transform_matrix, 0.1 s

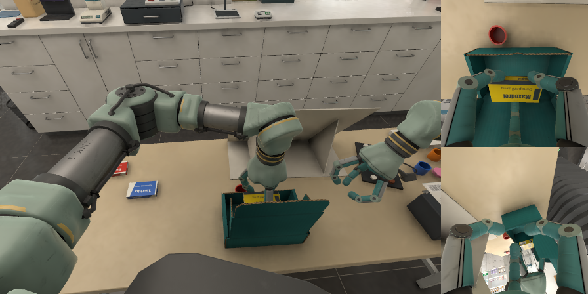R 494 -223 138, -22 45 -86, -82 39 42, 36, tips 0 -26 133, 23 13 132, -22 13 132. L 434 -15 119, -3 -1 -100, 72 -69 -2, 57, tips 0 34 145, 27 -11 144, -41 -23 147. Base. Camera 106 17 623, 68 16 -72, 23 -97 0
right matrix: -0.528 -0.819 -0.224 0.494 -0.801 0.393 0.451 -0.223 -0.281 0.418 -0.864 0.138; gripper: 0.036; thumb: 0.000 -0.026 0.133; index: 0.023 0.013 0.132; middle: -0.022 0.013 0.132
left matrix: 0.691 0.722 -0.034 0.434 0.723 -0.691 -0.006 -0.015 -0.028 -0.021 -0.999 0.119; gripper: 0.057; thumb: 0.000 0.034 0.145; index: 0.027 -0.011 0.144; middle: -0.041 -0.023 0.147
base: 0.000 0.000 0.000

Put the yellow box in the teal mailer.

right index: 0.022 0.013 0.132; middle: -0.022 0.013 0.133
left matrix: 0.690 0.723 -0.035 0.429 0.723 -0.691 -0.009 -0.027 -0.031 -0.018 -0.999 0.115; gripper: 0.043; thumb: 0.000 0.027 0.143; index: 0.017 -0.014 0.142; middle: -0.018 -0.007 0.141
